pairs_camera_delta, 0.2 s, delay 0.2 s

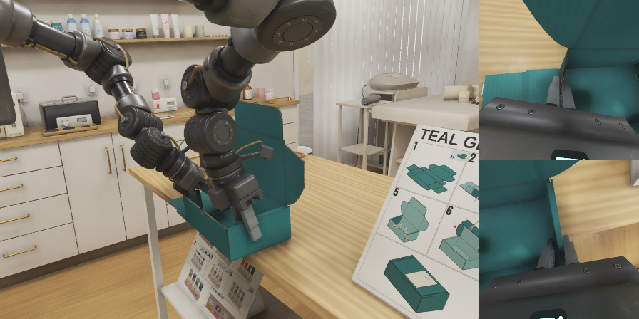R 22 138 731, 35 89 31, 53 8 -84, 17. L -47 94 943, 74 57 35, 23 27 -94, 2. Base. Camera 1271, -5 -96 -28

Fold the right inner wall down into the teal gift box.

R: position x=+5 y=+5 z=-3 rotation rx=+5.7 ry=-1.6 rz=+3.3 grip=-9 | L: position x=+2 y=+5 z=+2 rotation rx=+0.7 ry=+0.2 rz=-0.6 grip=-2 | base forward=+0 left=+0 turn_left=+0.0
